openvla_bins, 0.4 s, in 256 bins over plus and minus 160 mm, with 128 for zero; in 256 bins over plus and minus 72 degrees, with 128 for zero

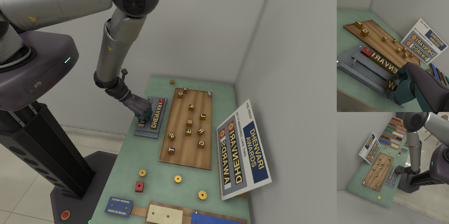R -109 23 758, 0 68 73, 99 13 -12, 11, tips 15 28 124, 15 65 126, 6 44 65, -10 41 58, -22 41 53. Base. Camera 610, 1 -68 -73

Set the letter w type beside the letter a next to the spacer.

130 118 119 128 127 127 52 128 123 128 128 133 128 128 128 129 128 127 130 128 128 128 128 128 128
